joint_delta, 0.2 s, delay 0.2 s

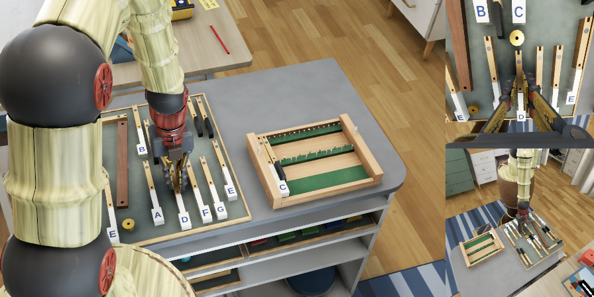R joints 9 27 43 95 0 15 155, 499 -75 757, -1 0 -100, 28 -96 0, 12. Torso joints 252. Base. Camera -278 -196 1754, 66 1 -75, 2 -100 1

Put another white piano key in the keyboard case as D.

R500488498508500506500488
